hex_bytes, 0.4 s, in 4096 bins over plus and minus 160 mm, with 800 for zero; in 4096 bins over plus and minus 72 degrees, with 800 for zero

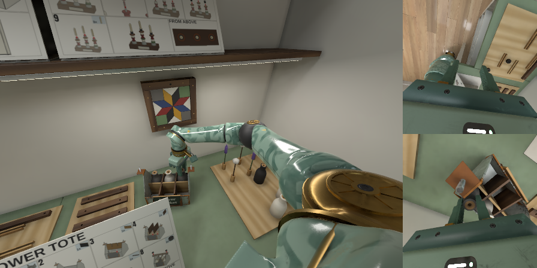R -93 537 472, 1 100 0, -45 1 -89, 27. L -626 403 -105, 0 100 0, -42 0 91, 50. Base. Head -42 34. Camera 1463, 0 56 83, 100 0 0

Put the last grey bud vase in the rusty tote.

8067FD874800800800CEA8008008008008008008C6800800800800800
